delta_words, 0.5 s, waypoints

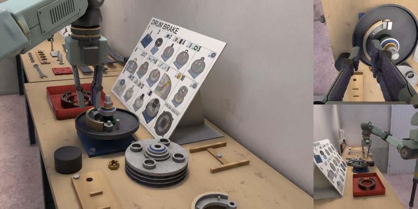R -143 289 690, 1 100 1, 90 -2 43, 20. Base. Camera 410, 3 39 92, 100 -7 0

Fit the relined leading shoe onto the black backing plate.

R right 67 up 24 near 55 cw 14 B500500500
